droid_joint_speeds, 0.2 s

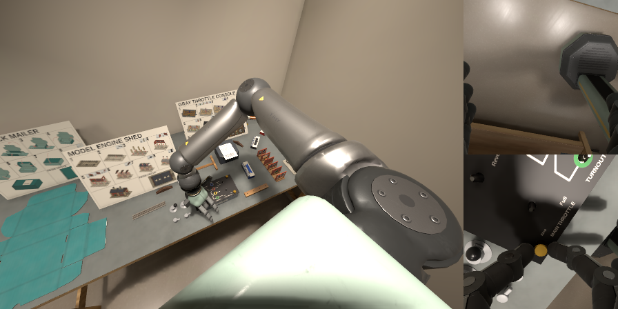R joints 91 18 -124 105 -58 -8 -29, 439 -89 58, 1 -1 -100, -92 -40 0, 12, tips 0 -15 144, 23 78 145, 0 14 146, -23 79 144. L joints 13 146 -25 128 -48 37 -146, 317 484 384, 0 0 -100, 0 -100 0, 126, tips 0 76 145, 23 -74 147, 0 -74 147, -23 -74 147. Torso joints 866. Base. Head -34 49. Camera 119 -43 740, 54 -37 -75, -57 -82 0

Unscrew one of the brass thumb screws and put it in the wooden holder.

[-0.22, 0.14, 0.33, -0.03, -0.28, -0.12, 2.07, 0.90, 0.000, -0.005, 0.001, 0.000, 0.000, 0.000, 0.000, 0.000, 0.000, 0.000, 0.000, 0.000, 0.00, 0.01, 0.00, 0.00, 0.00, 0.01, 0.00, 0.00, 0.000, 0.000, 0.000, 0.000, 0.000, 0.000, 0.000, 0.000, 0.000, 0.000, 0.000, 0.000, -0.003, 0.000, 0.000, 0.00, 0.00, 0.00]
